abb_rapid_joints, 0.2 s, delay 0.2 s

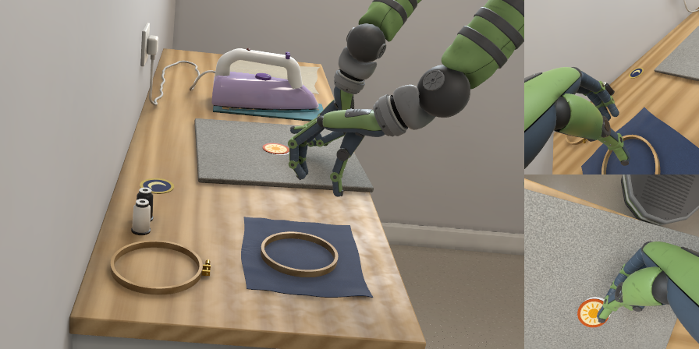R joints 21 34 23 117 -72 37 -109, 631 -306 958, 76 -20 -62, -60 16 -78, 0, tips 16 29 146, 15 55 144, 6 32 78. L joints -58 45 -58 123 -43 -29 45, 636 90 1032, 24 -9 -97, -91 32 -26, 51, tips 15 -8 146, 23 -73 144, 6 -74 144. Torso joints 540. Camera 827 1197 1527, -7 -91 -41, -99 3 11
T_ROB_R: MoveAbsJ [21.5,33.8,23.1,117.2,-72.0,36.8,-109.2], vmax, fine, tool0;
T_ROB_R: g_MoveTo 0.2;
T_ROB_R: Set_thumb [16.5,28.5,146.3];
T_ROB_R: Set_index [15.5,55.5,143.7];
T_ROB_R: Set_middle [6.1,31.9,78.0];
T_ROB_L: MoveAbsJ [-57.9,44.7,-57.7,123.1,-42.6,-29.3,45.3], vmax, fine, tool0;
T_ROB_L: g_MoveTo 50.6;
T_ROB_L: Set_thumb [14.6,-7.7,145.9];
T_ROB_L: Set_index [22.8,-73.2,144.1];
T_ROB_L: Set_middle [6.2,-73.6,143.6];
Set_torso [540.5];

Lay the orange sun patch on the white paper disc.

T_ROB_R: MoveAbsJ [21.8,30.2,24.6,119.6,-69.0,37.6,-110.5], vmax, fine, tool0;
T_ROB_R: g_MoveTo 1.9;
T_ROB_R: Set_thumb [14.7,26.2,146.0];
T_ROB_R: Set_index [15.7,55.8,143.6];
T_ROB_R: Set_middle [6.3,32.5,79.4];
T_ROB_L: g_MoveTo 50.5;
T_ROB_L: Set_thumb [14.6,-8.1,146.0];
T_ROB_L: Set_index [22.9,-72.7,144.0];
T_ROB_L: Set_middle [6.2,-73.3,143.8];
